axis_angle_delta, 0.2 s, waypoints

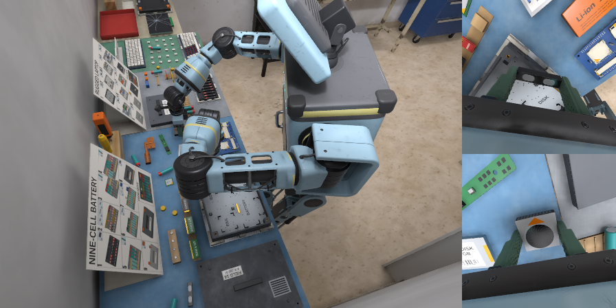R 527 -188 17, 0 -1 -100, 26 -97 1, 57. L 350 15 110, 0 1 -100, -64 -76 0, 69. Base. Camera 253 646 988, 1 -59 -81, -100 -8 5

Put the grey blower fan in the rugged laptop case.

right position: 0.0 2.0 6.0; rotation: 0.00 -0.01 -1.00 8.3; gripper: 4.6
left position: 0.0 0.0 0.0; gripper: 5.8
base: 0.0 0.0 0.0
